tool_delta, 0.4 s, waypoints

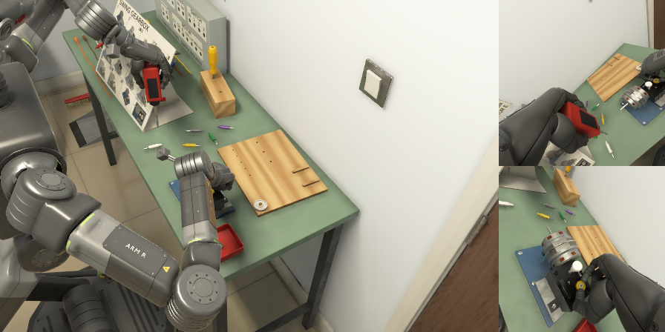R -79 917 772, -6 100 -2, 49 5 87, 6, tips 18 32 107, 18 61 108, 6 44 65, -10 42 58, -22 41 52. L -237 706 968, 0 100 0, -94 0 -35, 35, tips 5 -20 123, 22 -69 125, 5 -71 126, -13 -71 122, -27 -67 109. Base. Camera 992, 2 72 69, 100 -3 0

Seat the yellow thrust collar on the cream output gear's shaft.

R499501506500500500494t500503498i500496498m500500500r500500500l501499501 L500500499500500500485t508462487i498521493m500512496r501505499l500500500 B500500500
